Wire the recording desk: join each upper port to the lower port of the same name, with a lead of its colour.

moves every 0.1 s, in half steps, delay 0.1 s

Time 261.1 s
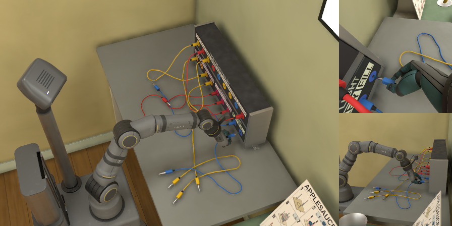C550 R557879528541561567524564427002t515529604i515550605m506538553e455825491

hold
hold
R504498499
R503498500
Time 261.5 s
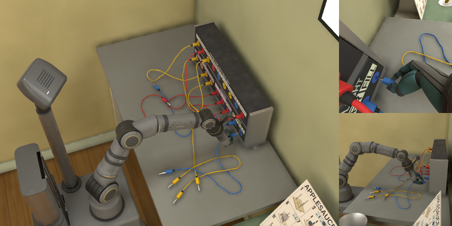C550 R559879528541561567524564427002t515529604i515550605m506538553e457826492

hold
hold
hold
R506500500t500522491i502479490
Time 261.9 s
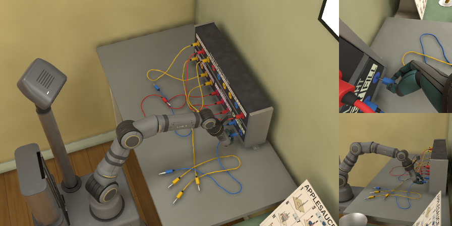C550 R559879528541561567524564427002t515529604i515550605m506538553e457826492

R514500504t501526488i503475487
R524500506t501526487i503474486
R532498509
R535498512t503526487
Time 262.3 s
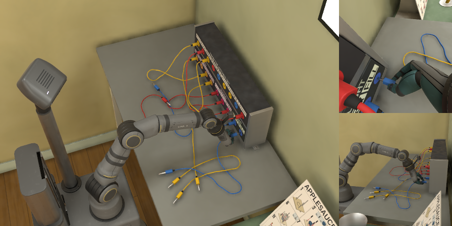C550 R561879529541561567524564427001t513530604i513550605m506538553e459827492

R535500512i504473486
R532500512
R528500511
R522500507
